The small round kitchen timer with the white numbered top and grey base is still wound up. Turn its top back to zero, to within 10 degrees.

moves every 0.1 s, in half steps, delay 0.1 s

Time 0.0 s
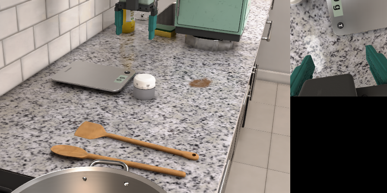C525 R499595560500600500406500534094e558481576

hold
R504502482500512500500
R512506454500528500500
R520514423500548500500
R525520400500564500500
R527528392500572500500e539578461
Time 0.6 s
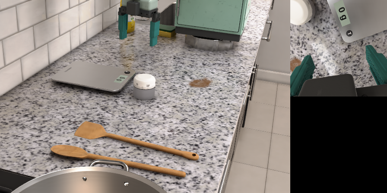C525 R503597546500600500421500561094e563490570

R529534386500574500500e533586462
R526538401500566500500e519580469
R521536421497556501500e508566479
R512526451497536501500
R505512477
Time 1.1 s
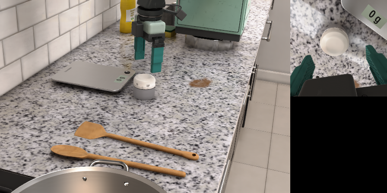C525 R509605524500600500462500593094e568506564

R500502496500504500500
R500500500
hold
hold
hold
R492526502
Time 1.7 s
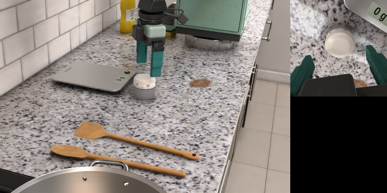C525 R509606522500600500465500594094e568509563

R485552502500500500486
R488556504
R494542501
R500524500
hold
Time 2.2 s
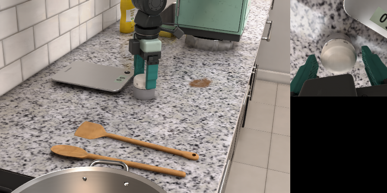C525 R507617523500600501465499594080e565516561

hold
R500500500498500499460
R500500500498500499460
R500500500500500500460
R500500500500500500490
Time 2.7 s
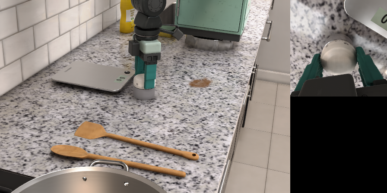C525 R507617523500600500465500594061e564516562

R500500500500500500490
R500504500500500500490
R500508500500492500500
R500508500500454500500e497502501
R500508500500414500500e490494501
R500508500500392500500e483488504
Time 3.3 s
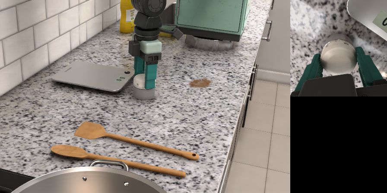C525 R507617523500600500454500589060e564515562

R500508500500386500500e481484504
R500508500500386500500e478484505
R500508500500388500500e478484505
R500508500500386500500e475484506
R500508500500386500500e475486506
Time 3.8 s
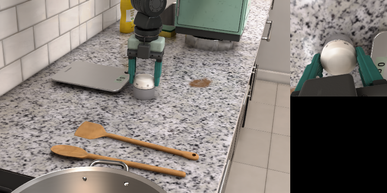C525 R507617523500600500400500499060e558510563

R500508500500388500500e474486507
R500508500500386500500e471486508
R500508500500386500500e471486508
R502508501500390500500e471488508
R502508501500410500500e477492507
